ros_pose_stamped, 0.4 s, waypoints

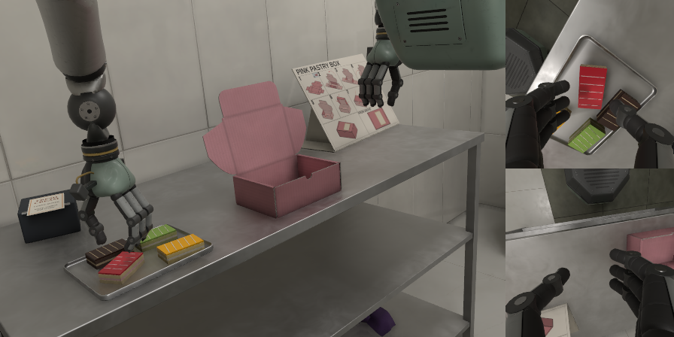R 415 -264 998, 1 18 -98, 3 98 18, 53, tips 0 -36 145, 23 35 147, 0 35 146, -23 34 147. L 462 460 876, -1 1 -100, 83 55 0, 53, tips 0 36 145, 23 -35 146, 0 -35 146, -23 -35 146. Base. Camera -317 743 1214, 76 -59 -29, -63 -77 -10
right_pose: {position: {x: 0.4155, y: -0.2644, z: 0.9978}, orientation: {x: 0.018, y: 0.996, z: 0.088, w: 0.003}}
right_gripper: {position: 0.0532}
right_thumb: {thumb_x: 0.0000, thumb_y: -0.0363, thumb_z: 0.1445}
right_index: {index_x: 0.0230, index_y: 0.0348, index_z: 0.1467}
right_middle: {middle_x: 0.0000, middle_y: 0.0346, middle_z: 0.1463}
right_ring: {ring_x: -0.0230, ring_y: 0.0343, ring_z: 0.1468}
left_pose: {position: {x: 0.4622, y: 0.4601, z: 0.8759}, orientation: {x: -0.473, y: -0.881, z: -0.001, w: 0.004}}
left_gripper: {position: 0.0531}
left_thumb: {thumb_x: 0.0000, thumb_y: 0.0361, thumb_z: 0.1447}
left_index: {index_x: 0.0230, index_y: -0.0348, index_z: 0.1464}
left_middle: {middle_x: 0.0000, middle_y: -0.0348, middle_z: 0.1465}
left_ring: {ring_x: -0.0230, ring_y: -0.0348, ring_z: 0.1464}
base: {forward: 0.0000, left: 0.0000, turn_left: 0.000}

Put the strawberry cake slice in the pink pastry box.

right_pose: {position: {x: 0.4160, y: -0.2645, z: 0.9975}, orientation: {x: 0.018, y: 0.996, z: 0.088, w: 0.003}}
right_gripper: {position: 0.0538}
right_thumb: {thumb_x: 0.0000, thumb_y: -0.0367, thumb_z: 0.1446}
right_index: {index_x: 0.0230, index_y: 0.0354, index_z: 0.1467}
right_middle: {middle_x: 0.0000, middle_y: 0.0349, middle_z: 0.1463}
right_ring: {ring_x: -0.0230, ring_y: 0.0347, ring_z: 0.1468}
left_pose: {position: {x: 0.4648, y: 0.4647, z: 0.8191}, orientation: {x: -0.477, y: -0.879, z: 0.000, w: 0.004}}
left_gripper: {position: 0.0537}
left_thumb: {thumb_x: 0.0000, thumb_y: 0.0365, thumb_z: 0.1447}
left_index: {index_x: 0.0230, index_y: -0.0353, index_z: 0.1463}
left_middle: {middle_x: 0.0000, middle_y: -0.0351, middle_z: 0.1463}
left_ring: {ring_x: -0.0230, ring_y: -0.0351, ring_z: 0.1463}
base: {forward: 0.0001, left: 0.0001, turn_left: 0.000}
